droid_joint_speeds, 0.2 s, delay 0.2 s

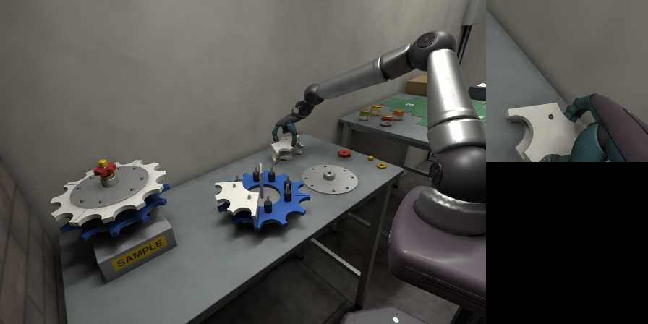R joints 63 55 54 84 -44 29 -4, 622 -246 912, 0 0 -100, 100 2 0, 57, tips 15 11 124, 23 83 125, 7 83 125, -10 41 57, -21 40 52. Torso joints 646. Base. Camera 128 619 1374, 57 -67 -48, -79 -61 -8

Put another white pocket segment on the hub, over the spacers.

[0.09, 0.26, 0.46, -0.10, -0.01, 0.43, -0.66, 0.56, 0.000, 0.000, 0.000, 0.004, 0.005, 0.002, 0.000, 0.000, 0.000, 0.000, 0.000, 0.000, 0.000, 0.000, 0.000, 0.000, 0.000, 0.000, 0.00]
